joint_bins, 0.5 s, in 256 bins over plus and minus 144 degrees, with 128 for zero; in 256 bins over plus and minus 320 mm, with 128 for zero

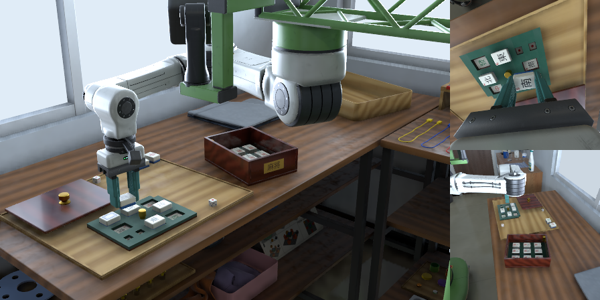R joints 27 89 -96 112 -93 85 -86, 680 195 88, 0 0 -100, 15 99 0, 39. Torso joints 311. Base. Camera -253 926 675, 61 -70 -38, -76 -65 -1

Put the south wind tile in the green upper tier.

126 127 127 127 127 128 125 76 128 128 128 128
